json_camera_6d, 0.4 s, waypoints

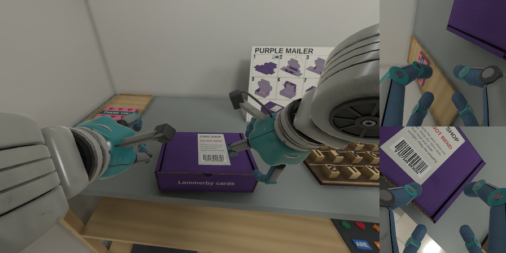R 133 55 309, -4 40 91, 100 -1 5, 68, tips 0 -41 123, 41 0 123, 0 41 123, -39 0 123. L -118 25 289, -2 -4 100, 86 51 4, 38, tips 0 26 123, 25 0 123, 0 -25 123, -26 0 123. Base. Head 3 35. Camera 1145, 0 -82 -58
{"right": {"position": [0.133, 0.055, 0.309], "rotation": [-0.031, -0.915, 0.402, 0.999, -0.013, 0.047], "gripper": 0.068, "thumb": [0.000, -0.041, 0.123], "index": [0.041, 0.000, 0.123], "middle": [0.000, 0.041, 0.123], "ring": [-0.039, 0.000, 0.123]}, "left": {"position": [-0.118, 0.025, 0.289], "rotation": [0.515, -0.857, -0.023, 0.857, 0.514, 0.037], "gripper": 0.038, "thumb": [0.000, 0.026, 0.123], "index": [0.025, 0.000, 0.123], "middle": [0.000, -0.025, 0.123], "ring": [-0.026, 0.000, 0.123]}, "base": [0.000, 0.000, 0.000], "head": [0.054, 0.613]}

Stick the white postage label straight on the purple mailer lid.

{"right": {"position": [0.210, 0.009, 0.299], "rotation": [-0.099, -0.841, 0.532, 0.989, -0.025, 0.144], "gripper": 0.090, "thumb": [0.000, -0.052, 0.123], "index": [0.051, 0.000, 0.123], "middle": [0.000, 0.051, 0.123], "ring": [-0.051, 0.000, 0.123]}, "left": {"position": [-0.118, 0.025, 0.289], "rotation": [0.515, -0.857, -0.023, 0.857, 0.514, 0.037], "gripper": 0.038, "thumb": [0.000, 0.026, 0.123], "index": [0.026, 0.000, 0.123], "middle": [0.000, -0.025, 0.123], "ring": [-0.025, 0.000, 0.122]}, "base": [0.000, 0.000, 0.000], "head": [0.055, 0.614]}
